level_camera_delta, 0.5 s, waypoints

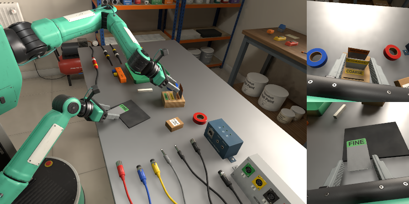R -139 564 624, 60 58 55, 68 0 -74, 62. L 131 486 735, 79 60 12, 15 0 -99, 50. Camera 580, 4 62 78, 100 -7 0

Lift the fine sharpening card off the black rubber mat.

R501500500500500500480 L500508501499500502523
